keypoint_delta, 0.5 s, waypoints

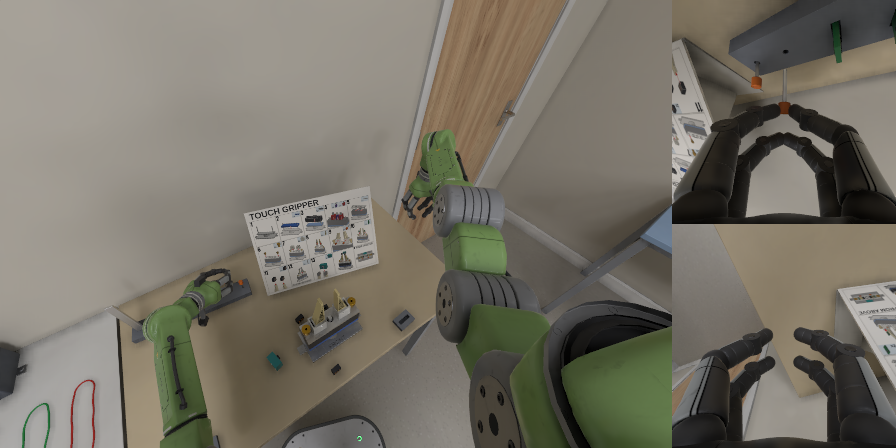R 280 619 623, 0 100 0, -98 0 -21, 22, tips 18 -19 146, 18 19 147, -18 19 146, -18 -19 146. L -363 711 421, 5 57 82, -100 0 6, 7, tips 18 11 146, 18 -11 146, -18 -5 145, -18 5 145. Base. Camera 820, 0 74 67, 100 0 0

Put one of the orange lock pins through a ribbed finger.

R500500500495500500504500502i500501500m500500500r500500500 L545474509505523482486537470t500479489i500530482m500527483r500472483 B500500500
